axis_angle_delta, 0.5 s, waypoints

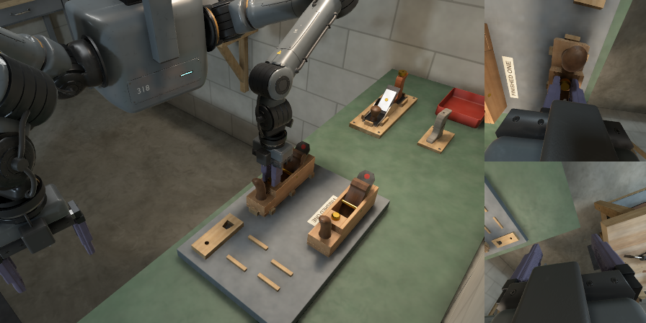R 502 -433 321, 0 0 -100, 0 -100 0, 94. L 404 106 106, 0 0 -100, -99 -17 0, 21. Base. Camera 958 -414 803, -61 46 -64, 62 78 -3

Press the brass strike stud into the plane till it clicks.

right position: 0.0 0.0 0.0; rotation: 0.02 1.00 0.07 0.1
left position: 0.0 0.0 0.6; rotation: -0.69 -0.16 -0.71 0.3; gripper: 3.6
base: 0.0 0.0 0.0
